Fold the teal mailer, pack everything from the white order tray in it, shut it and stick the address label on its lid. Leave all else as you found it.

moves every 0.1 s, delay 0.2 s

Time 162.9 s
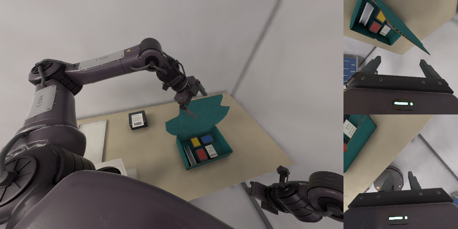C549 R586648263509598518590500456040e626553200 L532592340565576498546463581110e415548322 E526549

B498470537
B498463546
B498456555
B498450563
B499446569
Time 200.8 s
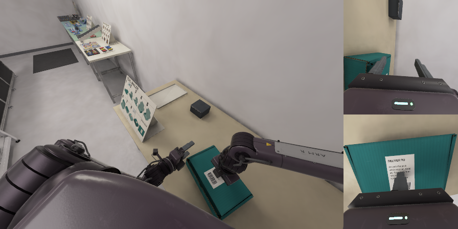C549 R557657285506600503542500409000e611556253 L523637314575522562517402514080e403600290 E526549

R483494490e493497510 L497497511
R472496484 L498497501e500495505
R479503488
R492510496
R500512499
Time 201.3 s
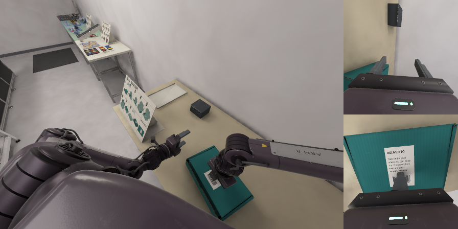C549 R550655280506600503542500409000e608555256 L519635325575524562518403516080e398591293 E526549

R500516499
hold
R500516498
hold
hold
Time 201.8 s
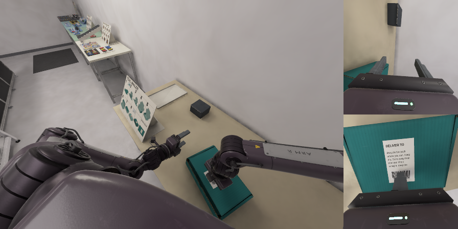C549 R549657281507600503542500409000e607557259 L519635326575524562518403515080e399592295 E526549

hold
hold
hold
L502500500
hold
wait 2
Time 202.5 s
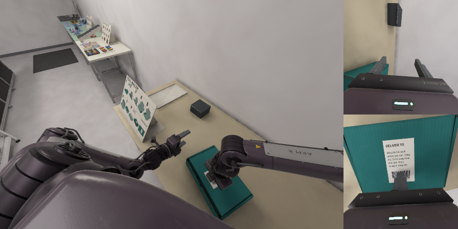C549 R549656281507600503542500409000e607557258 L520635326575524562518403515080e399592295 E526549

R500510498
R500503498
R500496498 L500499500
R499488499500501500514e499486502 Le500499500
R494480498501506500511e494476506 Le500499500
R489480497502513500500e489477510
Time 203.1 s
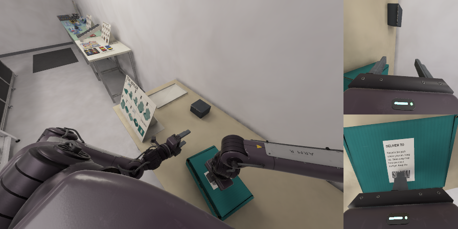C549 R548655279506600502541499409000e607556257 L520635325575524562518403516080e399592294 E526549

R486490497502526500500e490491510
R485500498502537501500e486495513
R485505498503542501500e484500514
R485505498503543501500e487507511
R484504496503543502500e484503512
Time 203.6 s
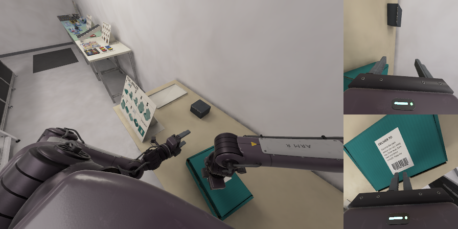C549 R542650279507600503497503400011e602549262 L520636325575524562518403515080e399592294 E526549

R485504496504543501500e484502512
R485505497504542501500e482500512
R485505497503540501500e485503510
R489503498502533501500e490505506 Le501500501
R492503498502523501500
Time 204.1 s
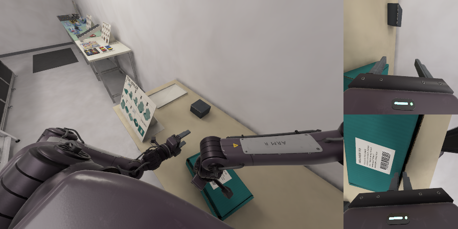C549 R533652278508600504426508433011e593549269 L520635325575524562518403515080e399592294 E526549

R497502498501512501500
R499499498501504500500
hold
hold
hold
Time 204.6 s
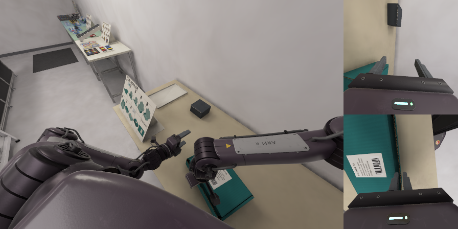C549 R530653278508600504410509458011e589552271 L520635325575524562518403515080e399592294 E526549

hold
R501500499
R502500499
hold
R501500498
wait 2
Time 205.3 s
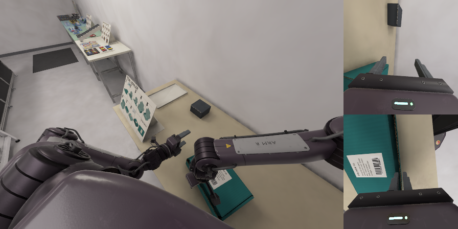C549 R530653278508600504410509458011e589552271 L520635325575524562518403515080e399592294 E526549

R500501499
R500503499
R500505498
R501506498
R501505499
R501505499
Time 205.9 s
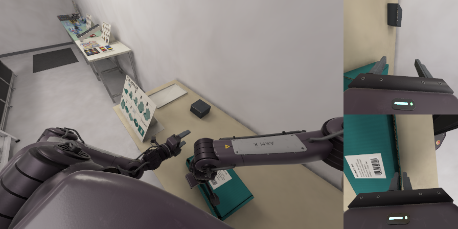C549 R530655278508600503410509458011e589552271 L520635325575524562518403515080e399592294 E526549

R500505499
R500505499
R501506499
R502506499
R502506499
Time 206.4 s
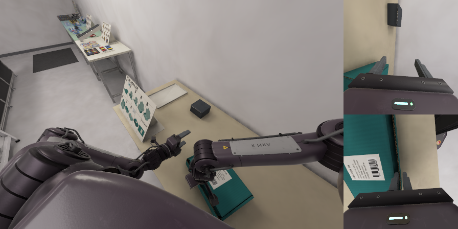C549 R530658278508600504410509458011e589555272 L520635325575524562518403515080e399592294 E526549

R502506499
R501500499
hold
hold
hold
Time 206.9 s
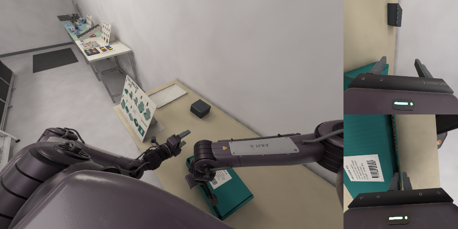C549 R530659278508600504410509458011e589556272 L520635325575524562518403515080e400592294 E526549

hold
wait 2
R502499500
hold
R502500500
R502502499
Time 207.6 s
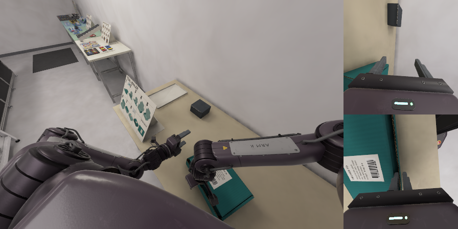C549 R531659278508600503410509458011e589555271 L520635325575524562518403515080e399592294 E526549

R502504499
R501500499
hold
hold
hold
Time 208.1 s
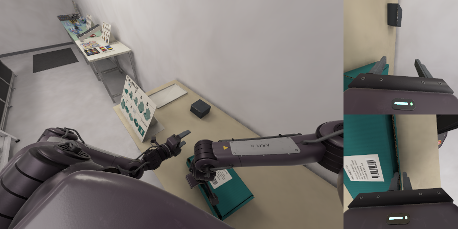C549 R531659278508600504410509458011e590556271 L520635325575524562518403515080e399592294 E526549

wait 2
R501499499
R501497498501500499500
R501496498502500497500
R501497499504500492500e477492513
R502500500506500488500e462489518
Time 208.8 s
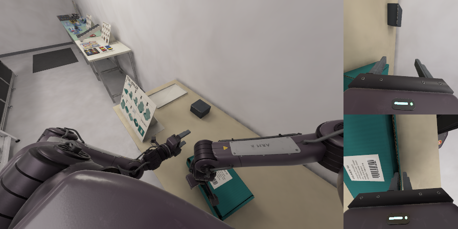C549 R531658278509599504410510458011e589555271 L520635325575524562518403515080e399592294 E526549

R501502500504500491500
R501503499
R501504498500500501500
R502504498500500503500e505499499
R501504498498500505500
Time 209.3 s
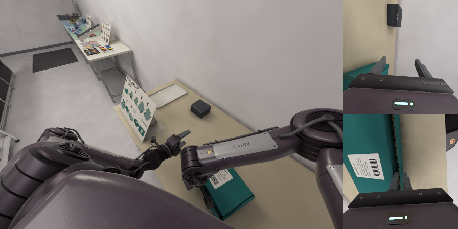C549 R532659278522597510412524459011e578553277 L520635325575524562518403515080e400592294 E526549

R501506498496500506500
R500500499500500500500
hold
R500500499
hold
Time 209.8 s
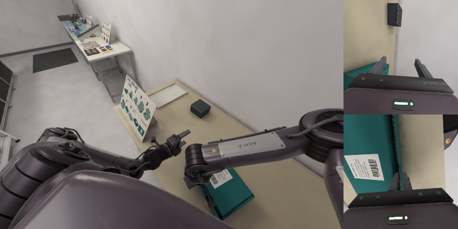C549 R531659279518598509411520459011e580551276 L520635325575524562518403515080e399592294 E526549

hold
hold
R500498499
R499490498
R497479496500500500489
R495468494e497470499
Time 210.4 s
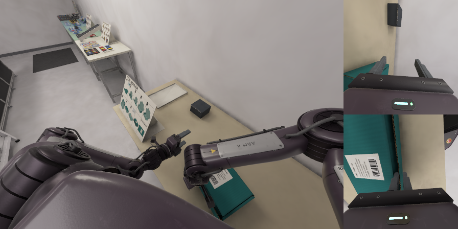C549 R531658278518598509411520459011e580551276 L520635325575524562518403515080e399592294 E526549

R496463492e490455498
R497466491e492457495
R498474491e498472494
R500486494
R501495498
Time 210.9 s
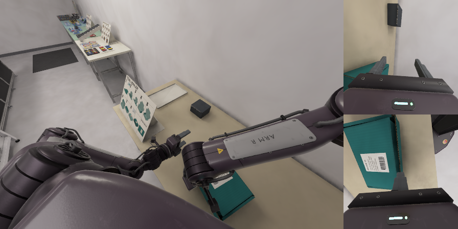C549 R529641276518598509411521459000e577535275 L520635325575524562518403515080e399592294 E526549

hold
hold
hold
hold
hold
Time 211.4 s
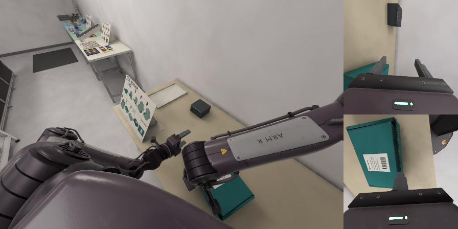C549 R529639275518598509411520459000e577532274 L520635325575524562518403515080e399592294 E526549

hold
B500500499
B497502493
B491505482
B484509468
B479513456
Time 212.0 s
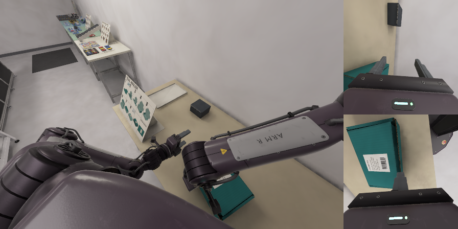C549 R529639275518598509411520459000e577532273 L520635325575524562518403516080e399592294 E526549

B474516446
B470518438
B467520431
B466522427
B465522426
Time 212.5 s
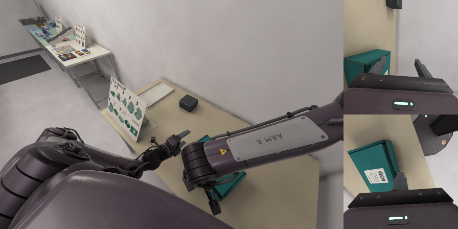C549 R528639274518598509411520459000e577532274 L519635325575524562518403515080e399592294 E526549

B466521428
B468520432
B471519438
B475516446
B480512456
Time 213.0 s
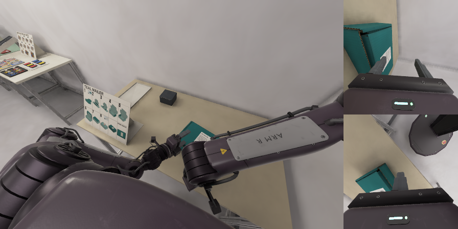C549 R529639275518598509411520459000e577532274 L520635325575524562518403515080e399592295 E526549

B485509468
B491505481
hold
hold
R503501501502508501500 L494501505497501501460 B500500500
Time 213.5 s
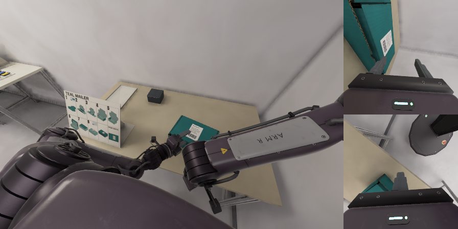C549 R529639275518598509411520459000e578532274 L520635326575524562518403515080e400592295 E526549

R503501501504515503500e510511499 L485503511493501503460
R501500500504515503500e524538499 L481503513491501503460
R502500500503510502500e524547498 L480503514490502503460
R504501500501505501500e514528497 L480504515489502504460
Re506510498 L486503511492501503460
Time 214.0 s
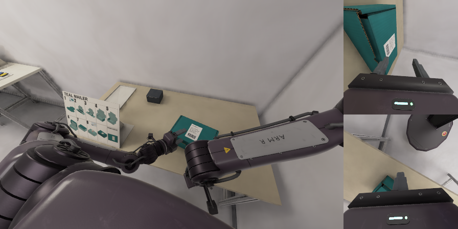C549 R529639276517598510405519475000e583540273 L515636330575531559521405524060e395583295 E526549

L494501504497501501461
hold
hold
hold
R501500499
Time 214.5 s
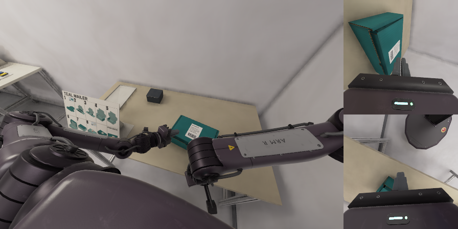C549 R530639276516598510404518479000e587547272 L508637335574540553525409534000e390572295 E526549

hold
hold
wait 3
L501499497
hold
hold
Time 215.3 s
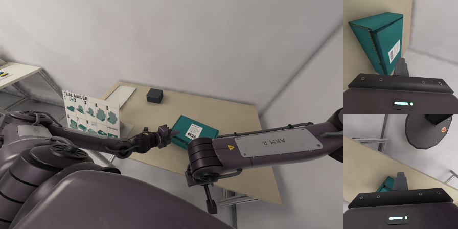C549 R530639276516598510404518479000e587547273 L509637335574540553525409533000e390573296 E526549

R501500500500501500500 L485502511493501503500
L472505521486502506500
L478504516489501505500
L492501505
hold
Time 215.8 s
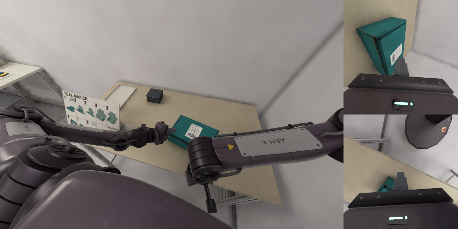C549 R530639277516598510404518480000e586547273 L503638339573549547530414542000e387565295 E526549

hold
hold
hold
R508503505502494502500e512493493 L493501504497501501500
R516506512504487504500e526489484 L486503510493501502500
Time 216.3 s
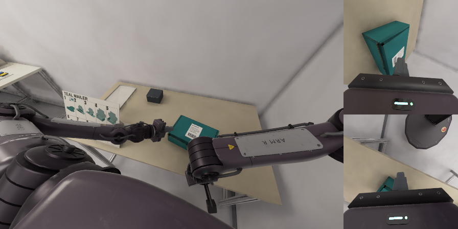C549 R531639276516598510404518480000e587547273 L501639341572552546531416545000e387563294 E526549

R525510520507481506500e543499471 L479506517489501504500
R532513525509475507500e554507457 L475510522486502505500
R535514527510473506500e554508448 L482517520488502505500
R534513527512474505500e547509444 L491524515492501504500
R533513527514474504500e539510444 L499529510495500502500
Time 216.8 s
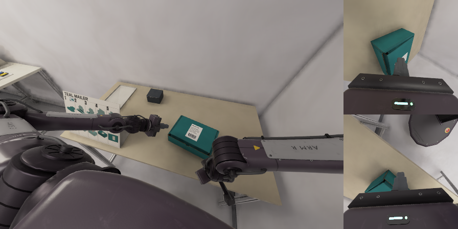C549 R541644285504598522412514455000e604546260 L492642348571562535536426557000e386559293 E526549

R533513528515474503500e530510448 L505530506
R530515528514477501500e519514460 L509530503
R525520527512482500500e510521475 L511531502
R516526525508488500500e502527492 L510528502
R507529522505494501500 L508522502500500500500
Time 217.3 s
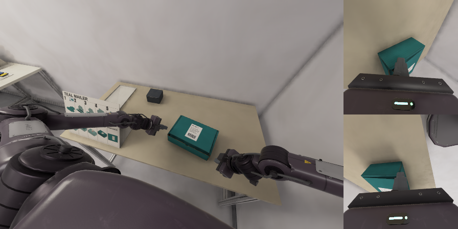C549 R558652301484590541440524424000e622551233 L491658354569567529539433563000e391569299 E526549

R500527517 L504513500
R499522513 L501504499
R498513508
hold
R500500499
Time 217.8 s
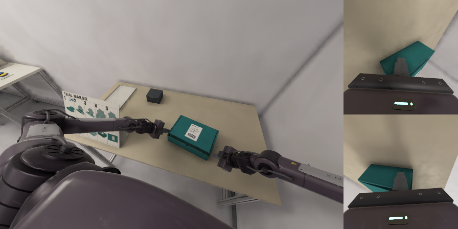C549 R562667312478586546449530419000e620563234 L495668355569567529539433563000e395577300 E526549

hold
hold
R497499503500499500500 L501499498500499500500
R493499507500498500500 L502499495500498500500
R493499507500498500500 L502499495500498500500
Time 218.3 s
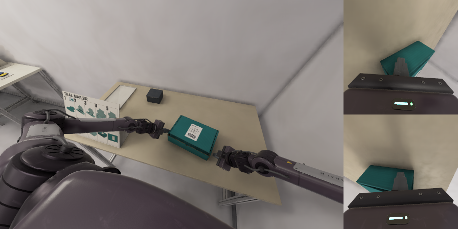C549 R562668313478586546449530419000e620564236 L495668355568567529539433563000e396577301 E526549

R495500503 L503499496
R497499501 L503499497
R497499500 L503499497
L504499496
hold
